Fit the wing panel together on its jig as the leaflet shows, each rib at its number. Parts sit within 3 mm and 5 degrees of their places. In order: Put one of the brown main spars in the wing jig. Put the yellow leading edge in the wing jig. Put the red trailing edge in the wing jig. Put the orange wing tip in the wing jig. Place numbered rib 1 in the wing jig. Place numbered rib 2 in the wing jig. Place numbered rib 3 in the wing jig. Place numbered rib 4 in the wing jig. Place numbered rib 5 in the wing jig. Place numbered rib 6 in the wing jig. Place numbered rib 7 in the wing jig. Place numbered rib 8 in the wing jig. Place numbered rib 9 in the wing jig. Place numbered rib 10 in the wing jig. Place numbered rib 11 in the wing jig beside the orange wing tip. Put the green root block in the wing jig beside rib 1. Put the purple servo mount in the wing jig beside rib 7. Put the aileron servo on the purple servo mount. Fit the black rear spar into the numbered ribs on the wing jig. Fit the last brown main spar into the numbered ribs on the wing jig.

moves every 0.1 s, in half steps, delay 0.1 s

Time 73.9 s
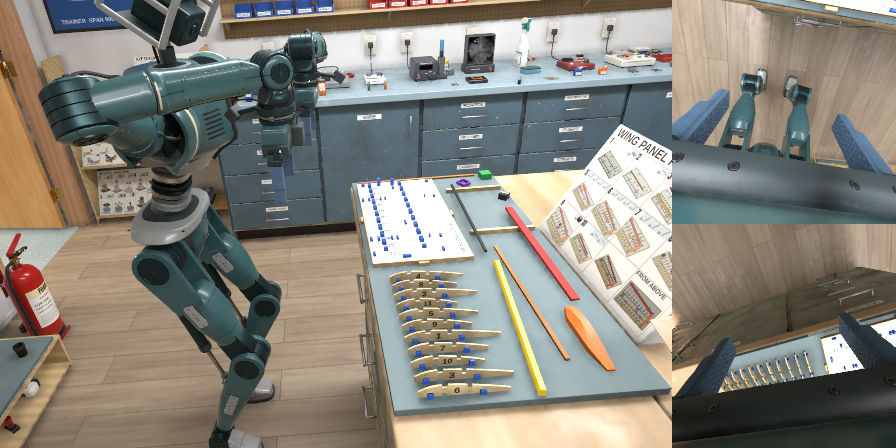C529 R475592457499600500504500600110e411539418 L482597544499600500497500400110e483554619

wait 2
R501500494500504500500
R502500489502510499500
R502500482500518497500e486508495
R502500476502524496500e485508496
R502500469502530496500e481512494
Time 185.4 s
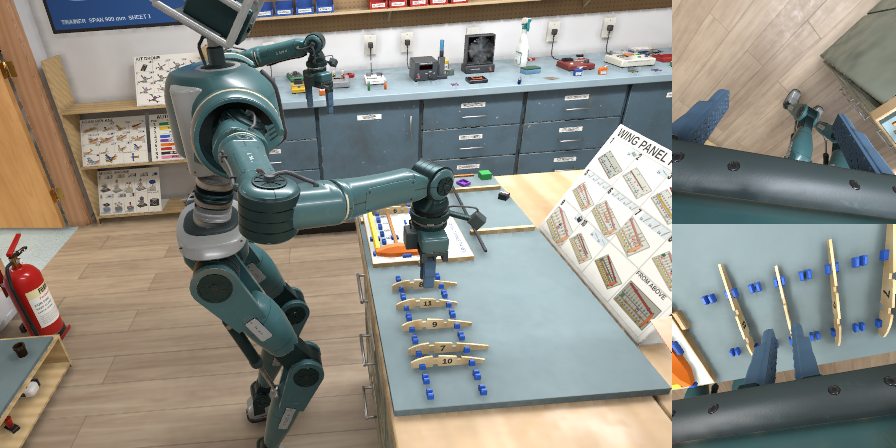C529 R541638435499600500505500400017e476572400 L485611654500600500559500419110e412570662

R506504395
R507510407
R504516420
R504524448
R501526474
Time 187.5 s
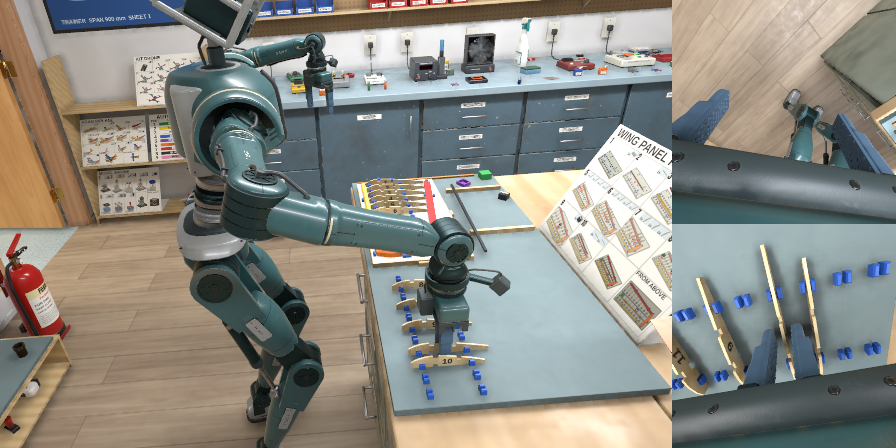C529 R542650406500600499506499400012e472570399 L485611654500600500559500419110e412570662

hold
hold
hold
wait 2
R500478500
R500456503
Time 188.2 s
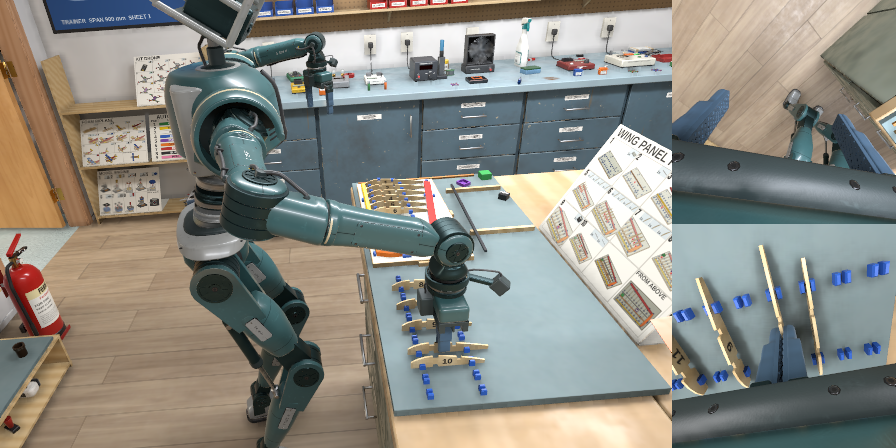C529 R542650406500600499506499400002e472570399 L485611654500600500559500419110e412570662

R498440518
R497442537
R496456562
R495470582
R495486600
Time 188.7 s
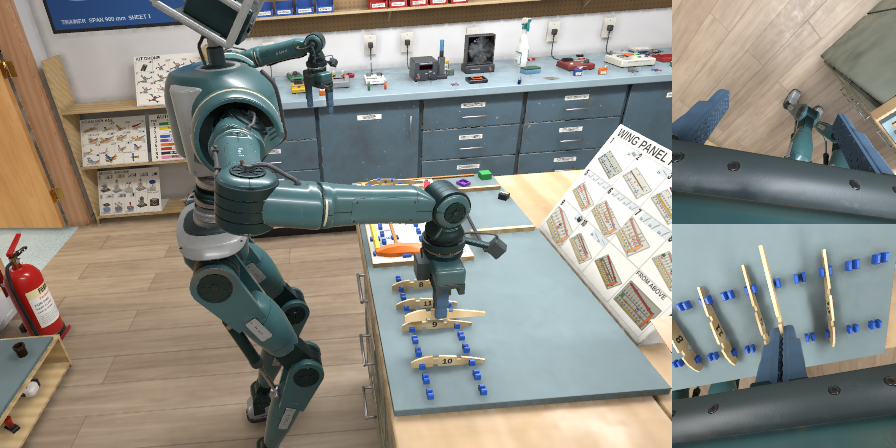C529 R542637416500600499506499400002e470568398 L485611654500600500559500419110e412570662

R494496608
R494500611
R492500612
R492500612e553528519
R492502612e558528525
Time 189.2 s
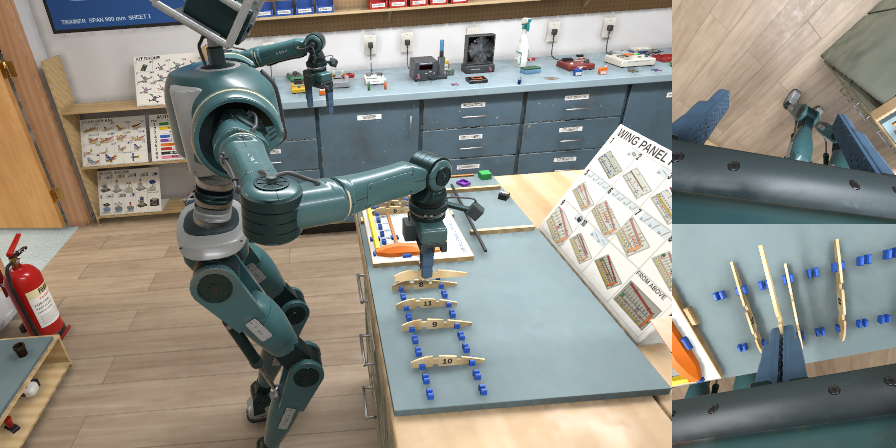C529 R540636444500600499506499400002e478573401 L485611654500600500559500419110e412570662

R494500611e566526534
R494502611e568534540
R495500612e571536547
R492502612e573534556
R492502612
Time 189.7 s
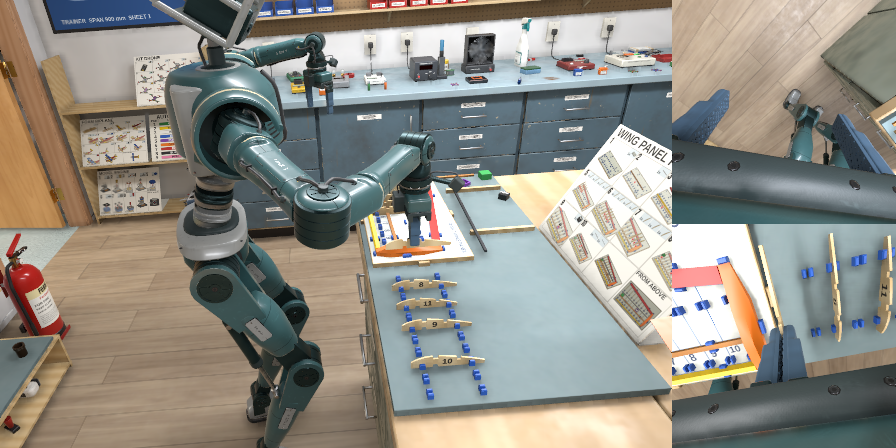C529 R539636473500600499506499400002e495582410 L485611654500600500559500419110e412570662

R492500612
R493500613
R494500611
R493504606
R494506601
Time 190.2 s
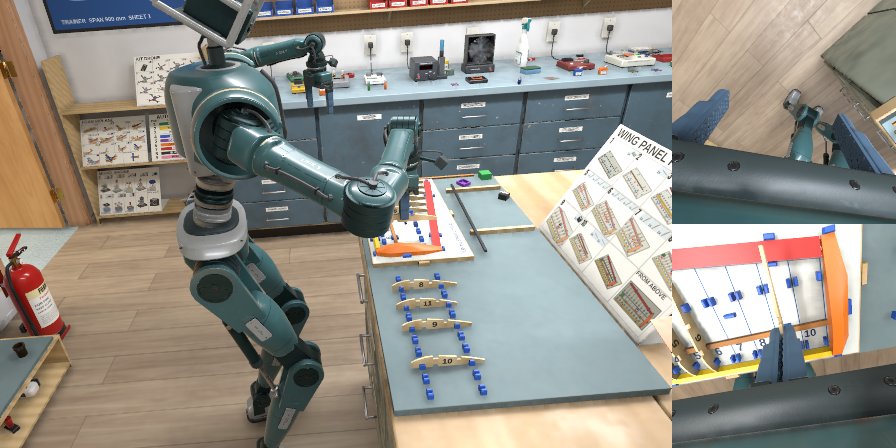C529 R537636503501600499506499400002e513590430 L485611654500600500559501419110e412570662

R494512591
R495518578
R496526550
R499528523
R500518507
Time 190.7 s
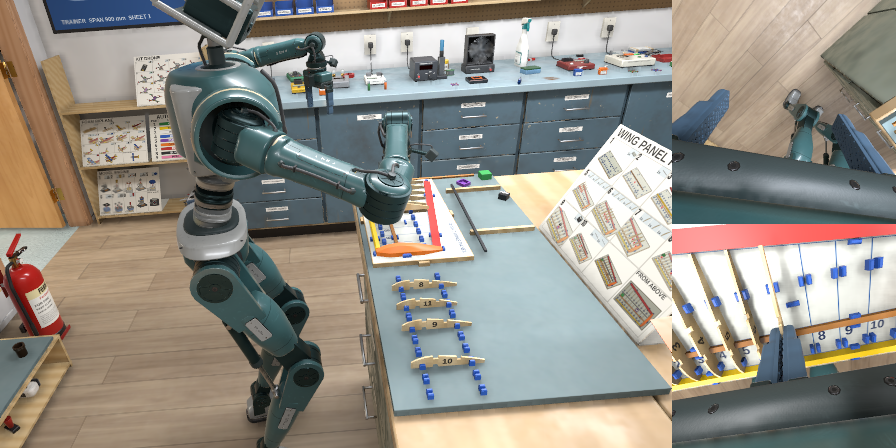C529 R536641521501600499506498400002e522594448 L485611654500600500559500419110e412570662

hold
hold
hold
R500504497
R502508499
R502512499
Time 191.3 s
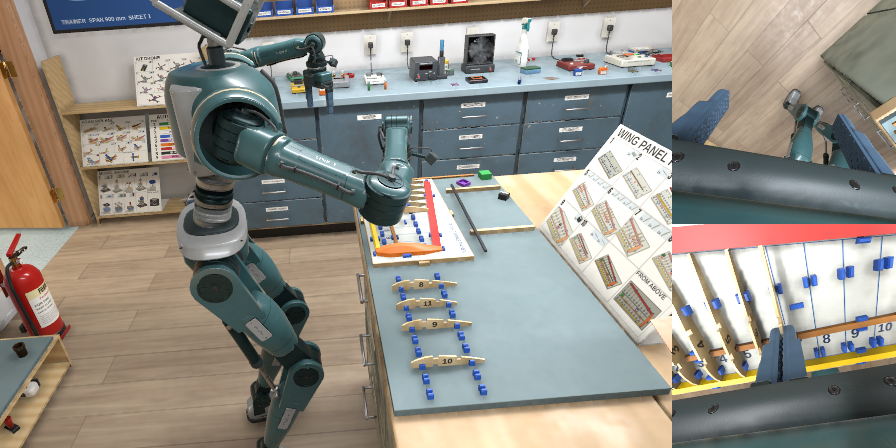C529 R536642522501600499506499400002e522596449 L485611654500600500559500419110e412570662

R500512500
R497512500
R497508500
R497508500
R500512500
